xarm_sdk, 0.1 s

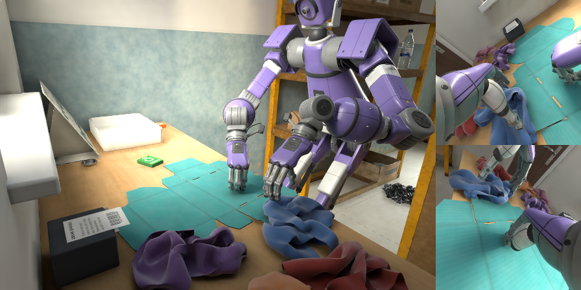R 560 145 756, 2 3 -100, 58 82 3, 0, tips 13 47 122, 21 48 124, 4 49 124, -13 51 122. L 552 294 818, 0 -1 -100, -99 -16 0, 90, tips 15 12 123, 21 -92 126, 4 -93 125, -12 -93 122. Base. Camera 1047 738 1155, -53 -78 -33, -83 55 2
right.set_servo_cartesian([560.5, 144.9, 756.1, 178.2, -0.1, 144.7])
right.set_gripper_position(0)
right.move_thumb(12.8, 46.6, 122.4)
right.move_index(21.0, 48.1, 124.3)
right.move_middle(4.4, 48.9, 124.2)
right.move_ring(-12.5, 50.8, 121.8)
left.set_servo_cartesian([551.6, 293.6, 817.8, -180.0, -0.4, -80.9])
left.set_gripper_position(794)
left.move_thumb(14.9, 11.9, 123.0)
left.move_index(21.1, -92.3, 125.8)
left.move_middle(4.0, -93.4, 125.2)
left.move_ring(-12.0, -92.9, 121.6)
base.move(0.0, 0.0, 0.0)

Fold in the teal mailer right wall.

right.set_servo_cartesian([558.9, 140.6, 737.1, 179.5, 0.0, 144.6])
right.move_thumb(18.9, 71.6, 109.1)
right.move_index(19.3, 32.9, 116.7)
right.move_middle(4.9, 41.7, 120.5)
right.move_ring(-12.5, 50.7, 121.8)
left.set_servo_cartesian([553.9, 289.4, 802.4, -180.0, -0.5, -80.9])
left.set_gripper_position(641)
left.move_thumb(14.9, 2.0, 124.4)
left.move_index(21.2, -85.2, 125.8)
left.move_middle(4.0, -85.4, 125.2)
left.move_ring(-12.0, -85.6, 121.6)
